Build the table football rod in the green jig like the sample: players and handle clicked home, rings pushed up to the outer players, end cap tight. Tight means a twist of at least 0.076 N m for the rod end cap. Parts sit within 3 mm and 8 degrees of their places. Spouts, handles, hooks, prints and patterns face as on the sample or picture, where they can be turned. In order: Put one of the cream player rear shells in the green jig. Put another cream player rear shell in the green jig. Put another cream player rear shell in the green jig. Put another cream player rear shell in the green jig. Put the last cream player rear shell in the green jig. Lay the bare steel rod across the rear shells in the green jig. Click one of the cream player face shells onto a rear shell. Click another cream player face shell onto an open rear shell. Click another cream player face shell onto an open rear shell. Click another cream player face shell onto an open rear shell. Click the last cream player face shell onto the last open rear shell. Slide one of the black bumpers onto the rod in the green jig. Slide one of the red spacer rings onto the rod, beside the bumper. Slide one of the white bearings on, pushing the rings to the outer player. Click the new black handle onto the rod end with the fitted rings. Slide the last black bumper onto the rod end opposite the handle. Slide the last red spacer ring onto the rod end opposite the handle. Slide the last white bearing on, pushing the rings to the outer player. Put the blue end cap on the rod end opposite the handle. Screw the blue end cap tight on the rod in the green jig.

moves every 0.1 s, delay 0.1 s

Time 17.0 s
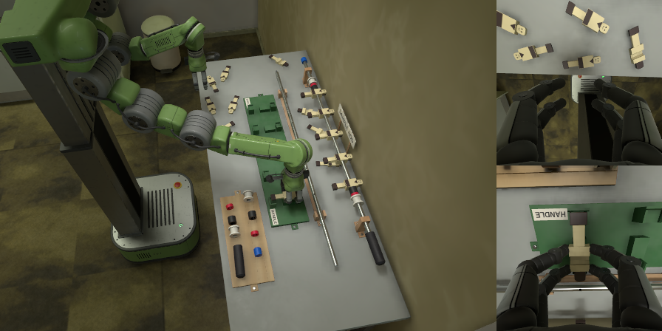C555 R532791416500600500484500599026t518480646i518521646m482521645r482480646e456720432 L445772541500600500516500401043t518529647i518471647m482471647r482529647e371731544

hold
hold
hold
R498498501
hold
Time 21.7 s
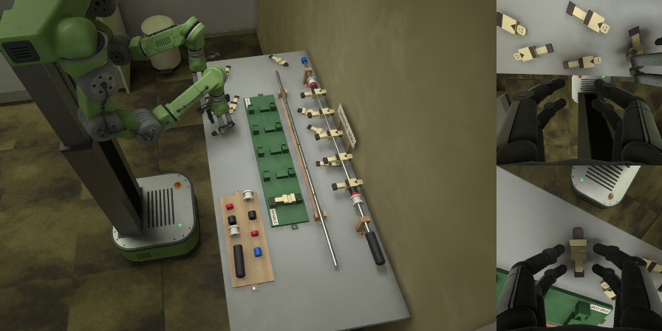C555 R465795504500600500442500581042t518471646i518529646m482529646r482471646e405746458 L445772541500600500516500401043t518529647i518471647m482471647r482529647e372731544

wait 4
R499500499
hold
hold
R499508498
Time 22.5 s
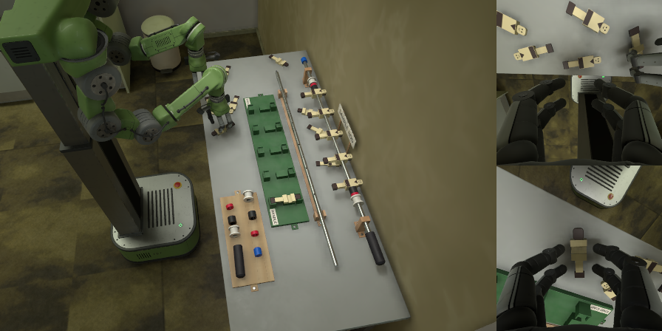C555 R465795504500600500442500581042t518471646i518529646m482529646r482471646e405746458 L445772541500600500516500401043t518529647i518471647m482471647r482529647e371731544

R499516498500500499500
R500517498
R500513499
R499511499
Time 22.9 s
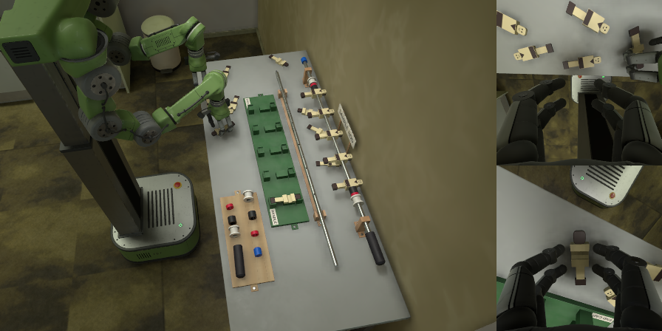C555 R465801503500600500442500581042t518471646i518529646m482529646r482471646e404748457 L445772541500600500516500401043t518529647i518471647m482471647r482529647e371731544

R499508500
hold
hold
Ri500501501
hold
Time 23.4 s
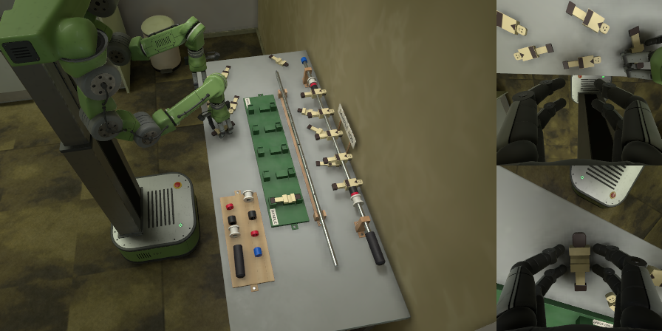C555 R465804503500600500442500581041t518471646i518528646m482528646r482471646e404749457 L445772541500600500516500401043t518529647i518471647m482471647r482529647e371731544

Rt500502501i500499501m500498501r500502501
Rt500504500i500496500m500496500r500504500
Rt500505500i500495500m500496500r500505500
Rt500505500i500495500m500495500r500505500
Rt500504500i500495500m500496500r500505500
Rt500504499i500494499m500495499r500506499
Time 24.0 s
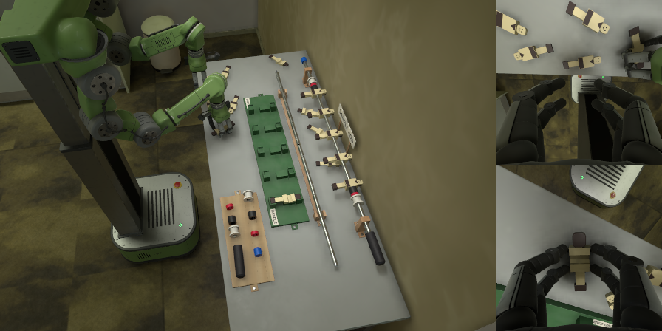C555 R465804503500600500442500581033t518476647i518525646m482525646r482476646e404749457 L445772541500600500516500401043t518529647i518471647m482471647r482529647e372731544

Rt500513496i500481494m500482494r500518494
Rt500520492i500471488m500471488r500528488
Ri500473488m500473488
Rt500516494i500477491m500477491r500523491
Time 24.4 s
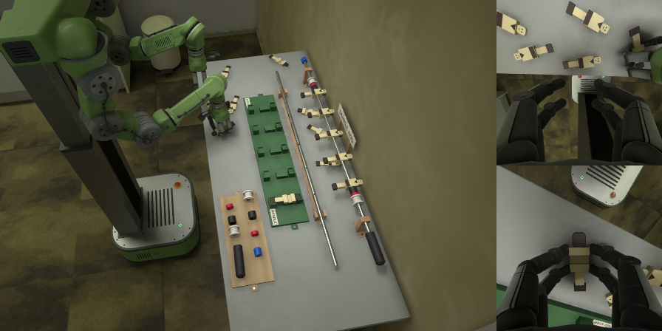C555 R465804503500600500442500582026t518480646i518521646m482521646r482479646e404749457 L445772541500600500516500401043t518529647i518471647m482471647r482529647e372731544

Rt500513495i500481493m500481493r500520492
Rt500512496i500483494m500483494r500517494
Rt500511496i500485495m500485495r500516494
R499498499t500510497i500486496m500486496r500515495
R501488497500498500500t500509497i500487496m500487496r500514496
R505477494500493500500
R513478486500482500500t500508497i500487496m500487496r500513496
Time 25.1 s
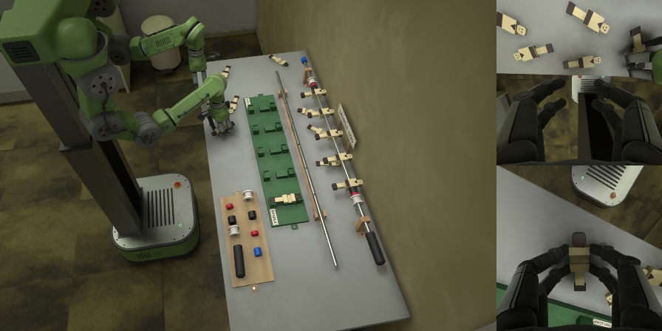C555 R466802503501600500441500581026t518479646i518521646m482521646r482479646e404748457 L445772541500600500516500401043t518529647i518471647m482471647r482529647e371731544

R521486479499472500500i500488496m500488496r500512496
R526492475499468500500i500489496m500489496
R526494474500467500500
R525495473500466500500i500488496m500488496
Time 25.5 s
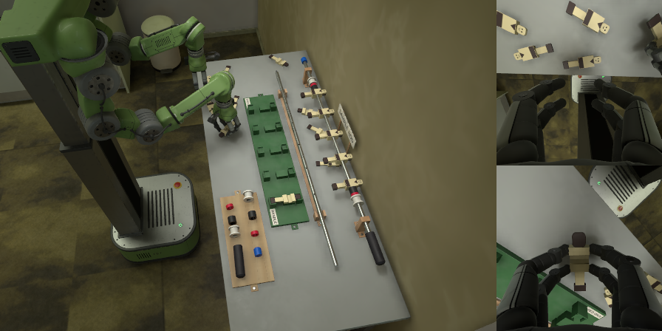C555 R474795495500600500417500556026t518479646i518521646m482521646r482479646e408744457 L445772541500600500516500401043t518529647i518471647m482471647r482529647e372731544

R525494474499466500500e514487498 Le500501500
R525493475499466499500t500510497i500486495m500486495r500514495
R526494475500466499500r500515495
R525495474500466500500
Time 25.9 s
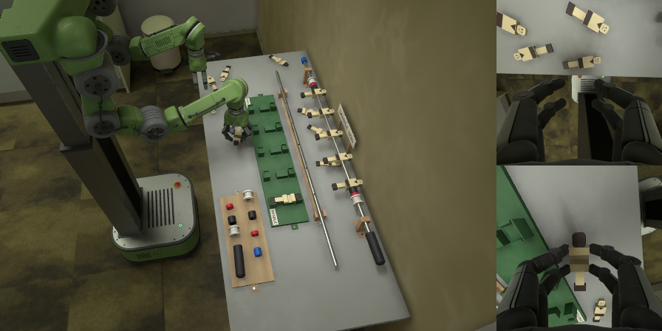C555 R485793484500600500400500510026t518479646i518522646m482521646r482479646e414740456 L445772541500600500516500401043t518529647i518471647m482471647r482529647e372731544

R526494474499466500500
R526494474499466499500
R525494474500467499500
R525494474500467499500
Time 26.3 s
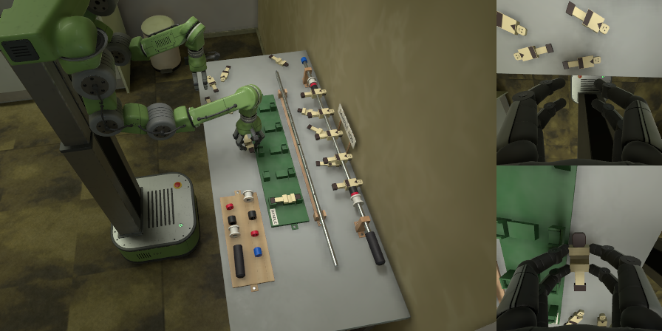C555 R496791473500600500408500461026t518479646i518521646m482521646r482479646e422735455 L445772541500600500516500401043t518529647i518471647m482471647r482529647e371731544

R525494475500466499500t500509497i500487496r500514495
R525494475500466500500
R525494474499466500500
R526494474499466499500
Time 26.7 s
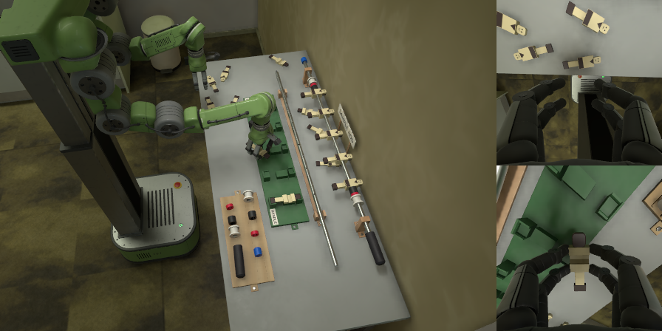C555 R508789463500600500437500422026t518479646i518521646m482521646r482479646e431730452 L445772541500600500516500401043t518529647i518471647m482471647r482529647e371731544

R526494475500466499500
R525494475500467499500
R524496475500468499500
R521503478500471499500
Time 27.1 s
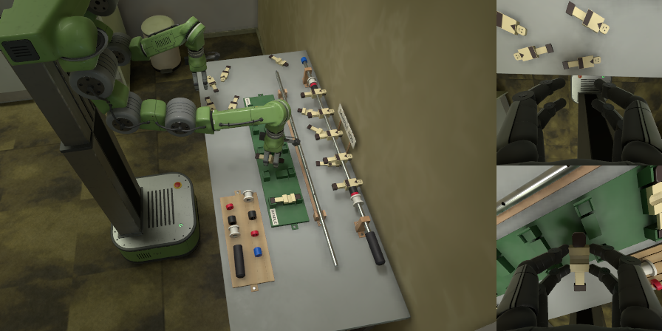C555 R519787452500600500482500402026t518479646i518521646m482521646r482479646e442723449 L445772541500600500516500401043t518529647i518471647m482471647r482529647e371731544

R517509483500477500500
R509509490500487500500
R503505497500495499500
R499502500
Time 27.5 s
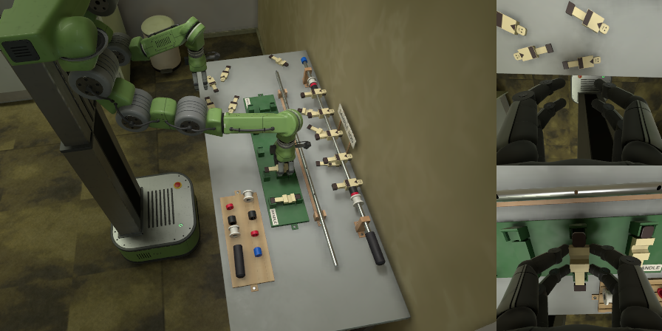C555 R527790444499600500515500401026t518479646i518521646m482521646r482479646e450718445 L445772541500600500516500401043t518529647i518471647m482471647r482529647e371731544

hold
R498499500
hold
hold
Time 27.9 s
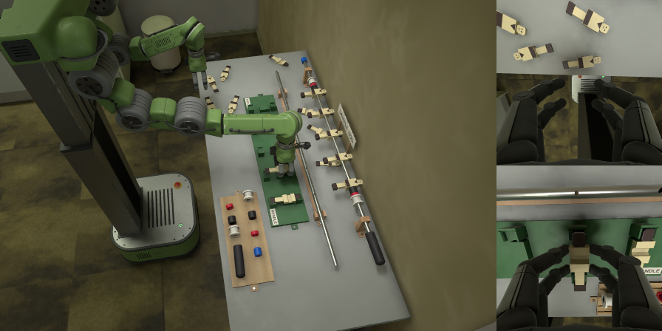C555 R527791444500600500516500401026t518479646i518521646m482521646r482479646e450719445 L445772541500600500516500401043t518529647i518471647m482471647r482529647e371731544

R498505501
R498510502499500501500
R498512502
R499508501
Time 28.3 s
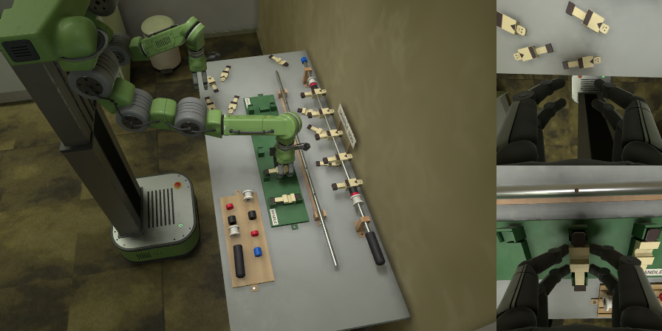C555 R526793445499600500516500401026t518479646i518521646m482521646r482479646e450720446 L445772541500600500516500401043t518529647i518471647m482471647r482529647e371731544

R498507501
R499504500
R499502500
hold
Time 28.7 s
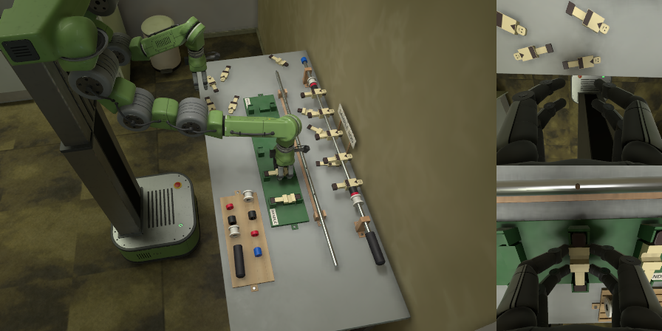C555 R526797445499600499516500401026t518479646i518521646m482521646r482479646e451720446 L445772541500600500516500401043t518529647i518471647m482471647r482529647e371731544

hold
Rt500505498i500493498m500493498r500507498
R499499500t500499500i500499500m500499500r500501500
Ri500501500m500501500r500499500
Rt500498500i500501500m500501500r500498500
Rt500498500i500502500m500502500r500498500
Rt500497500i500503500m500503500r500498500
Rr500497500
R498495500t500498500
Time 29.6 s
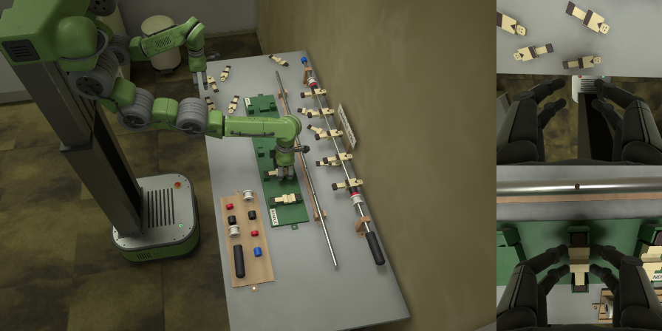C555 R526797445499600499516500401034t518475646i518525646m482525646r482476646e451720446 L445772541500600500516500401043t518529647i518471647m482471647r482529647e371731544

R495484500t500498500i500501500m500502500r500498500
R489475499i500501500
R472473496r500499500
R456474493
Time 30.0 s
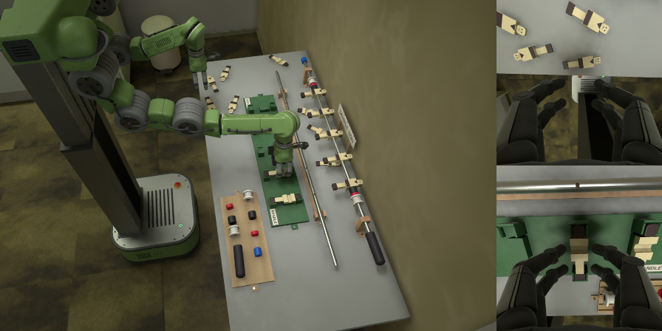C555 R523790444500600500516500401037t518473646i518526646m482527646r482474646e448720446 L445772541500600500516500401043t518529647i518471647m482471647r482529647e371731544

R447476492
R446477492
R446479492
R451481492
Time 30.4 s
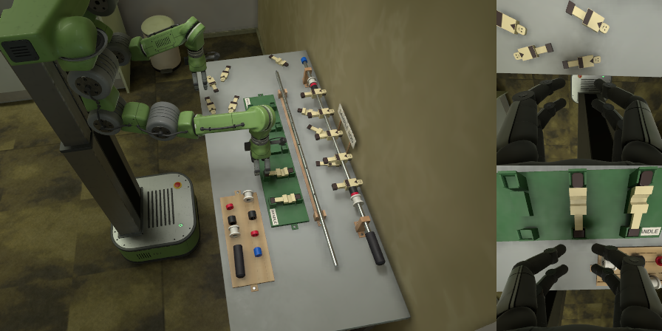C555 R502779441501600500516500401038t518473646i518527646m482527646r482473647e428724445 L445772541500600500516500401043t518529647i518471647m482471647r482529647e371731544

R460485494
R471489496e478503500
R484494498e490505500
R494499499
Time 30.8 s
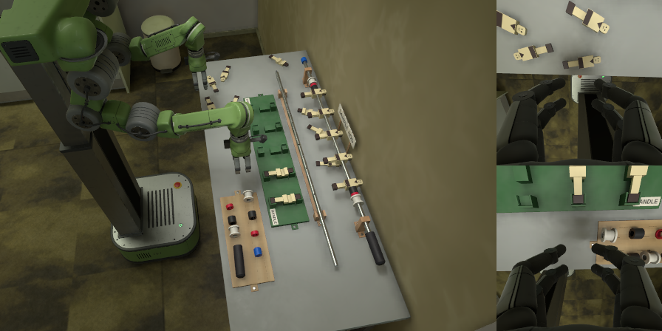C555 R487774439500600500516500401038t518473646i518527646m482527646r482473647e412724445 L445772541500600500516500401043t518529647i518471647m482471647r482529647e372732544

hold
hold
hold
hold
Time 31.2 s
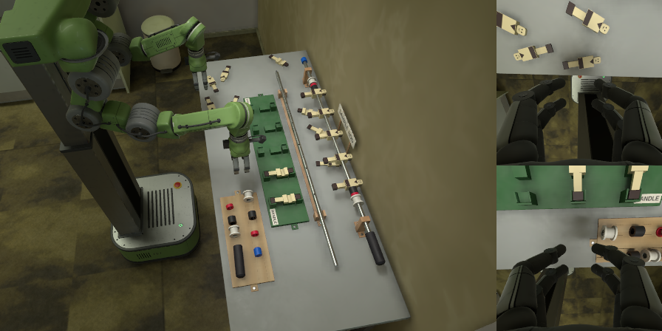C555 R487774438499600500516500401038t518473646i518527646m482527646r482473647e412725445 L445772541500600500516500401043t518529647i518471647m482471647r482529647e372732544

R498499500
hold
hold
hold
B504500500
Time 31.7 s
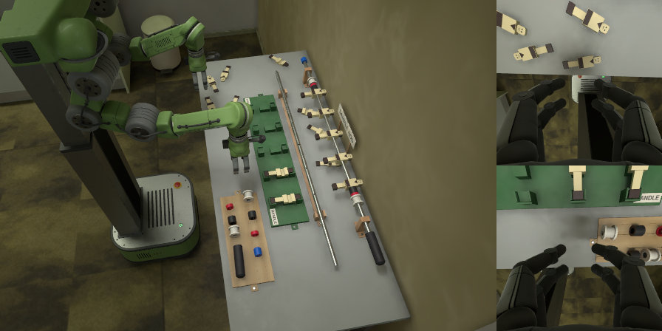C555 R487774438499600499516500401038t518473646i518527646m482527646r482473647e412724445 L445772541500600500516500401043t518529647i518471647m482471647r482529647e372732544

B513500500
B524501500
B535501500
B544501500
